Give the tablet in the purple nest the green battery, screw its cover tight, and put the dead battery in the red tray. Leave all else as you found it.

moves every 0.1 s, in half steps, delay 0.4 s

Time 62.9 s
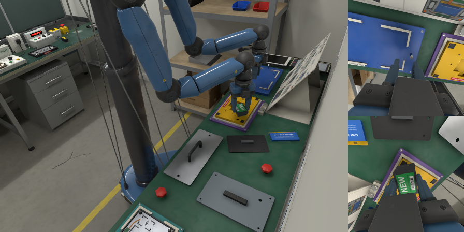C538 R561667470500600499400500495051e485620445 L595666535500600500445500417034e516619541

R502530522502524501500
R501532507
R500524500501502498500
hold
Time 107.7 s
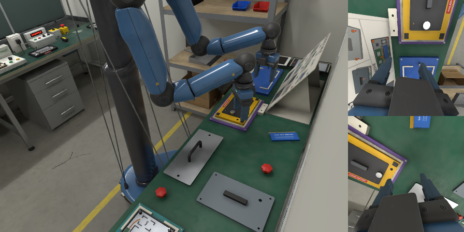C538 R557660451500600500514500401070e480622440 L598656512500600500428500570070e523617534

done
